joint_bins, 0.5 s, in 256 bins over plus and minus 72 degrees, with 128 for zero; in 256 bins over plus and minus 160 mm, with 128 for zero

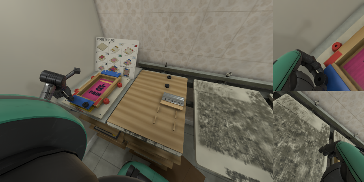R joints 10 41 18 128 43 -93 13, 439 -336 954, 3 -2 -100, 100 -2 3, 96, tips 15 -12 123, 21 106 124, 4 106 125, -13 107 122, -28 104 102. L joints -24 32 55 128 15 -103 59, 226 622 880, 0 1 -100, -4 -100 -1, 22, tips 14 -28 124, 23 -65 125, 5 -65 125, -10 -43 56, -22 -42 51. Torso joints 228. Base. Head 30 38. Camera 120 71 1285, 60 38 -71, 50 -87 -5

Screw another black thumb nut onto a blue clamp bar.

128 128 128 128 128 128 128 255 128 128 128 128 128 128 128 128 128 128 128 128 128 128 128 113 120 149 125 174 166 61 19 128 128 128 128 128 128 128 128 128 128 128 128 128 128 128 128 128 128 128 128 128
